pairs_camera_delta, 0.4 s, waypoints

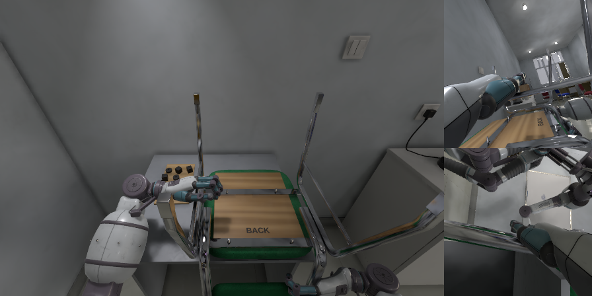R 254 440 662, -70 -6 71, -71 9 -69, 0, tips 83 118 98, 33 105 130, 7 104 137. L -36 194 620, 77 61 19, -64 74 24, 0, tips 83 -118 98, 33 -101 130, 7 -104 137. Base. Head 0 35. Camera 1401, 0 -81 -58

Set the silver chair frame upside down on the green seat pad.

R: position x=+27 y=+6 z=-29 rotation rx=+0.0 ry=+0.4 rz=+0.3 thumb thumb_x=+1 thumb_y=+0 thumb_z=+0 index index_x=+1 index_y=-2 index_z=+0 middle middle_x=+0 middle_y=+1 middle_z=+0 | L: position x=-30 y=-29 z=-7 rotation rx=-0.9 ry=-1.3 rz=+0.2 thumb thumb_x=-1 thumb_y=+0 thumb_z=-1 index index_x=+0 index_y=+1 index_z=+0 middle middle_x=+0 middle_y=-1 middle_z=+0 | base forward=+0 left=+0 turn_left=+0.0
